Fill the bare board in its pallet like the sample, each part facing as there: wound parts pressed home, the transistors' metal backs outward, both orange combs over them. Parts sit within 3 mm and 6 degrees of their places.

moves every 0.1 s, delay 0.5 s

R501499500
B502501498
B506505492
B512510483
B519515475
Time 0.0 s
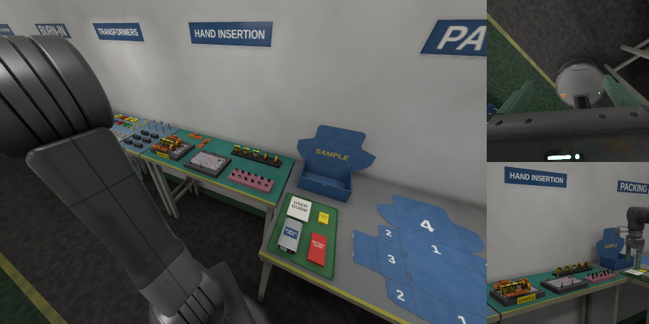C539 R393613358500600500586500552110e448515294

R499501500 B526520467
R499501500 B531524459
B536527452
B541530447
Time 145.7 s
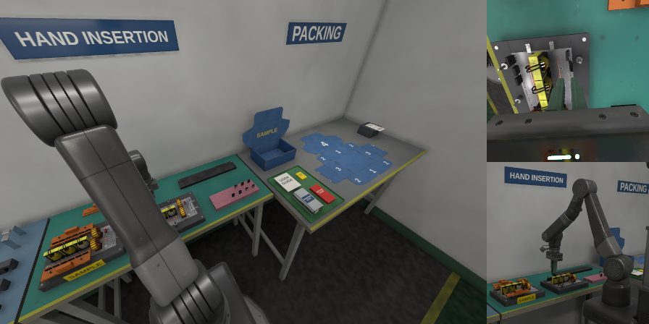C539 R409651372500600500449500586009e435525315

R549501513
R549502513
R549503513
R549503513
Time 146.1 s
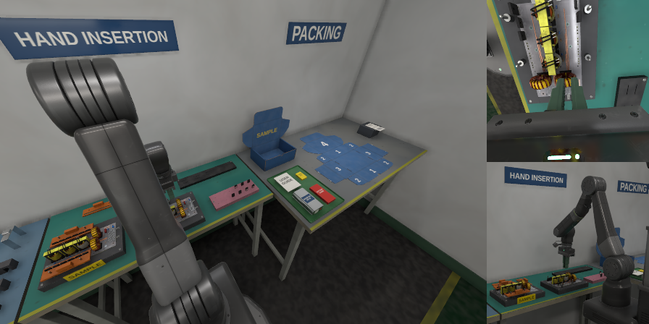C539 R428649376499600500449500586013e446522316

R549503513
R549504513
R548506512
R547509512
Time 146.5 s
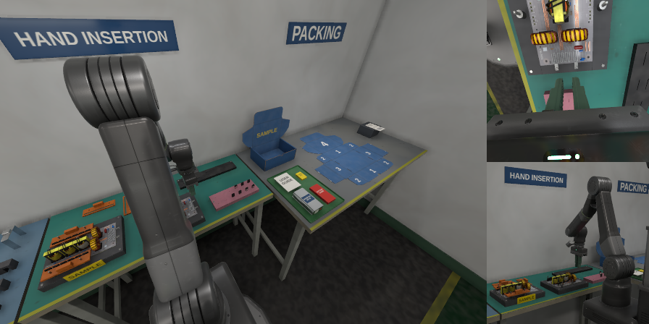C539 R449650382499600500449500586013e454522321

R545511512
R538514510
R528516507
R517516503
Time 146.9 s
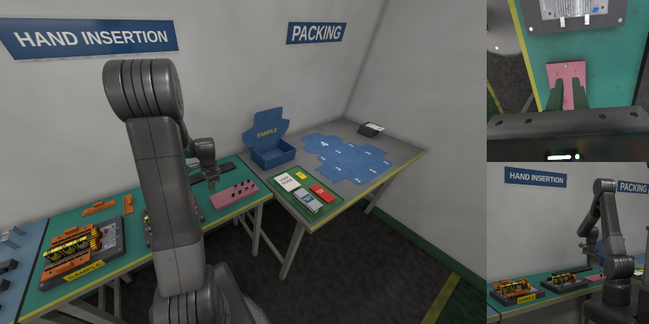C539 R470652388499600500449500586013e463524327

R507513501
R501507500
R499502499
hold
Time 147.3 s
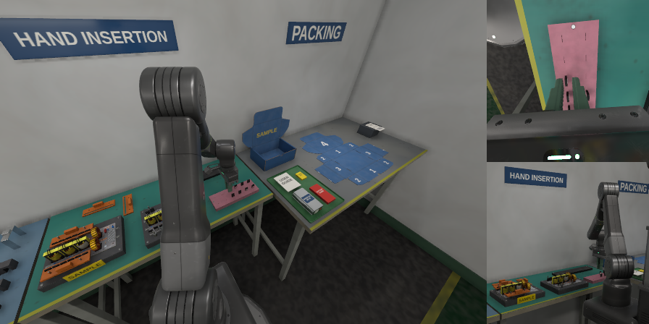C539 R487658392499600499449500586013e470529335

hold
hold
hold
hold
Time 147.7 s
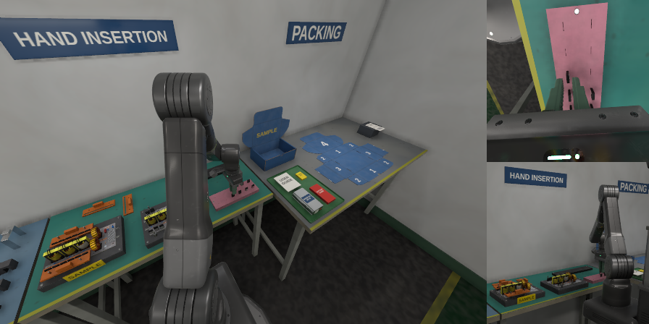C539 R489662393500600500449500586013e471531338

R499499498
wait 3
R499504499
R499508499
R500509499
